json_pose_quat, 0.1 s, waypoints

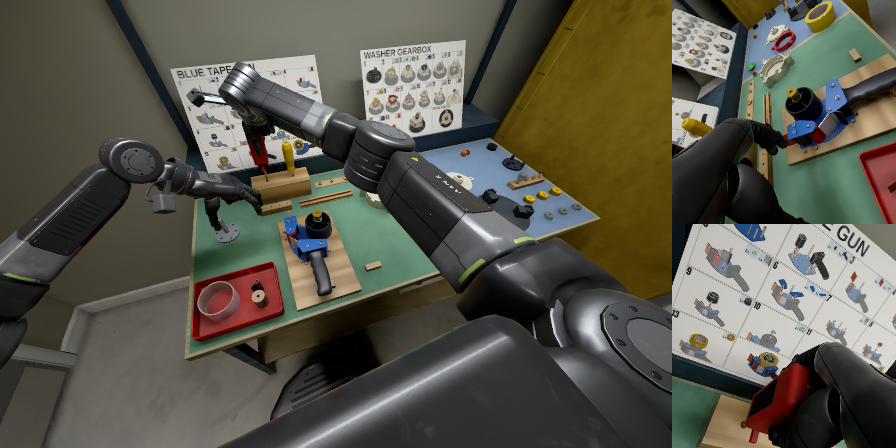R 702 -43 198, 4 8 -100, 96 -27 2, 35, tips 9 20 124, 22 69 125, 5 72 125, -10 43 56, -22 42 51. L 488 53 156, 0 0 -100, -19 98 0, 84, tips 15 3 125, 24 -97 126, 6 -97 125, -10 -40 66, -21 -39 60. Base. Head -22 51. Camera 69 -28 577, 58 -24 -78, -38 -93 1
{"right": {"position": [0.702, -0.043, 0.198], "rotation": [0.018, -0.796, -0.603, -0.039], "gripper": 0.035, "thumb": [0.009, 0.020, 0.124], "index": [0.022, 0.069, 0.125], "middle": [0.005, 0.072, 0.125], "ring": [-0.010, 0.043, 0.056], "little": [-0.022, 0.042, 0.051]}, "left": {"position": [0.488, 0.053, 0.156], "rotation": [0.001, 0.095, -0.995, 0.001], "gripper": 0.084, "thumb": [0.015, 0.003, 0.125], "index": [0.024, -0.097, 0.126], "middle": [0.006, -0.097, 0.125], "ring": [-0.010, -0.040, 0.066], "little": [-0.021, -0.039, 0.060]}, "base": [0.000, 0.000, 0.000], "head": [-0.388, 0.885]}

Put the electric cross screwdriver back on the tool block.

{"right": {"position": [0.702, -0.043, 0.176], "rotation": [0.015, -0.794, -0.607, -0.038], "gripper": 0.019, "thumb": [0.016, 0.066, 0.105], "index": [0.021, 0.046, 0.117], "middle": [0.005, 0.050, 0.116], "ring": [-0.010, 0.043, 0.055], "little": [-0.021, 0.042, 0.051]}, "left": {"position": [0.488, 0.054, 0.156], "rotation": [0.003, 0.099, -0.995, -0.001], "ring": [-0.011, -0.040, 0.066]}}
